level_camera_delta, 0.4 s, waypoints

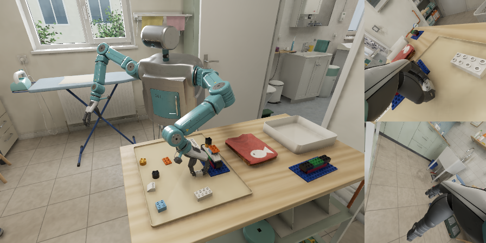R -607 608 1154, 0 100 0, -40 0 -92, 96, tips 15 -12 123, 21 106 124, 4 106 125. L 64 584 624, 0 100 0, -97 0 -25, 26, tips 15 -26 124, 21 -67 125, 4 -68 125. Base. Camera 604, -1 47 88, 100 1 0

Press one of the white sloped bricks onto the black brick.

L507443500500504500484t503472490i499520493m501511496 B500500500
